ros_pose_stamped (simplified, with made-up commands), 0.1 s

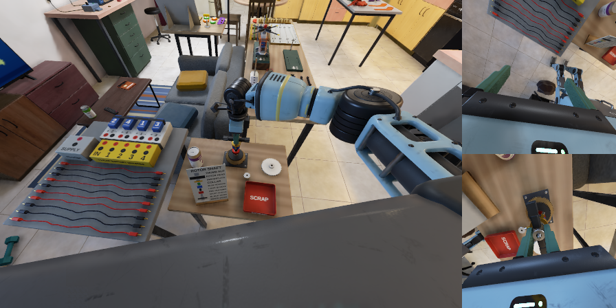R 580 -103 165, -1 0 -100, 96 -27 -1, 21. L 309 430 510, 0 0 -100, 0 -100 0, 110. Base. Head -9 55. Camera 171 -12 651, 56 -9 -82, -16 -99 0
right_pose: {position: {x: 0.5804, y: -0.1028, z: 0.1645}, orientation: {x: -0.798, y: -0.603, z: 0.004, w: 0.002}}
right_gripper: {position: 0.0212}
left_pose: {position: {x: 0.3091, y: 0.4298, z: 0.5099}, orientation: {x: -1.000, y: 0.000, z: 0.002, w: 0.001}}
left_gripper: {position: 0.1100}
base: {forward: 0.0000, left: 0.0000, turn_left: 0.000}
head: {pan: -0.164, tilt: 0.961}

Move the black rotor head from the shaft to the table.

right_pose: {position: {x: 0.5804, y: -0.1028, z: 0.1715}, orientation: {x: -0.798, y: -0.603, z: 0.004, w: 0.002}}
right_gripper: {position: 0.0100}
left_pose: {position: {x: 0.3089, y: 0.4298, z: 0.5099}, orientation: {x: -1.000, y: 0.000, z: 0.002, w: 0.001}}
base: {forward: 0.0000, left: -0.0002, turn_left: 0.000}
